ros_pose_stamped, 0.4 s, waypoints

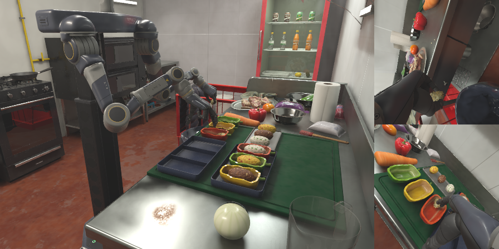R 467 52 972, 0 0 -100, 95 31 0, 96, tips 15 -12 123, 23 106 124, 6 107 125, -10 40 66, -21 39 60. L 273 671 895, 7 49 -87, -97 24 6, 9, tips 15 -30 124, 15 -64 125, 6 -45 63, -10 -43 56, -22 -42 50. Base. Camera 890 -904 1350, -43 83 -35, 89 46 -1
right_pose: {position: {x: 0.4673, y: 0.0521, z: 0.9724}, orientation: {x: -0.585, y: -0.811, z: -0.002, w: 0.000}}
right_gripper: {position: 0.0960}
right_thumb: {thumb_x: 0.0151, thumb_y: -0.0123, thumb_z: 0.1230}
right_index: {index_x: 0.0233, index_y: 0.1055, index_z: 0.1243}
right_middle: {middle_x: 0.0062, middle_y: 0.1065, middle_z: 0.1251}
right_ring: {ring_x: -0.0098, ring_y: 0.0398, ring_z: 0.0660}
right_little: {little_x: -0.0208, little_y: 0.0386, little_z: 0.0598}
left_pose: {position: {x: 0.2733, y: 0.6714, z: 0.8948}, orientation: {x: -0.588, y: 0.767, z: 0.182, w: 0.182}}
left_gripper: {position: 0.0094}
left_thumb: {thumb_x: 0.0152, thumb_y: -0.0300, thumb_z: 0.1241}
left_index: {index_x: 0.0154, index_y: -0.0639, index_z: 0.1249}
left_middle: {middle_x: 0.0061, middle_y: -0.0449, middle_z: 0.0625}
left_ring: {ring_x: -0.0105, ring_y: -0.0434, ring_z: 0.0555}
left_little: {little_x: -0.0220, little_y: -0.0416, little_z: 0.0504}
base: {forward: 0.0000, left: 0.0000, turn_left: 0.000}

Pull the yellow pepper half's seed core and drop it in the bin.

right_pose: {position: {x: 0.4673, y: 0.0523, z: 0.9726}, orientation: {x: -0.586, y: -0.811, z: -0.002, w: 0.000}}
right_thumb: {thumb_x: 0.0149, thumb_y: -0.0120, thumb_z: 0.1231}
right_index: {index_x: 0.0231, index_y: 0.1056, index_z: 0.1243}
right_middle: {middle_x: 0.0061, middle_y: 0.1062, middle_z: 0.1255}
right_ring: {ring_x: -0.0098, ring_y: 0.0399, ring_z: 0.0658}
right_little: {little_x: -0.0205, little_y: 0.0386, little_z: 0.0598}
left_pose: {position: {x: 0.2300, y: 0.7382, z: 0.8342}, orientation: {x: -0.642, y: 0.712, z: 0.201, w: 0.200}}
left_gripper: {position: 0.0000}
left_thumb: {thumb_x: 0.0170, thumb_y: -0.0440, thumb_z: 0.1200}
left_index: {index_x: 0.0173, index_y: -0.0510, index_z: 0.1209}
left_middle: {middle_x: 0.0061, middle_y: -0.0450, middle_z: 0.0624}
left_ring: {ring_x: -0.0107, ring_y: -0.0437, ring_z: 0.0553}
left_little: {little_x: -0.0216, little_y: -0.0415, little_z: 0.0504}
base: {forward: -0.0001, left: 0.0001, turn_left: 0.000}
